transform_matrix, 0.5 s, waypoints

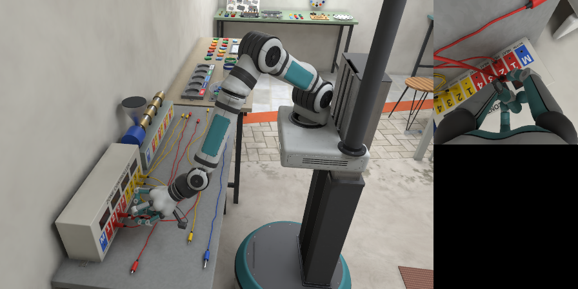R 620 405 100, 78 18 -59, 58 13 81, 38, tips 0 28 100, 10 1 144, 16 22 107, -17 21 107, -14 0 146. Base. Camera 290 1096 872, 9 -82 -56, -99 -11 0
matrix: -0.228 0.577 0.784 0.620 0.974 0.134 0.184 0.405 0.001 0.805 -0.593 0.100; gripper: 0.038; thumb: 0.000 0.028 0.100; index: 0.010 0.001 0.144; middle: 0.016 0.022 0.107; ring: -0.017 0.021 0.107; little: -0.014 0.000 0.146
base: 0.000 0.000 0.000

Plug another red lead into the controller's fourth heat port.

matrix: 0.016 0.696 0.718 0.634 1.000 -0.012 -0.011 0.315 0.001 0.718 -0.696 0.062; index: -0.007 0.001 0.134; middle: 0.016 0.021 0.108; ring: -0.016 0.022 0.108; little: 0.005 0.001 0.134
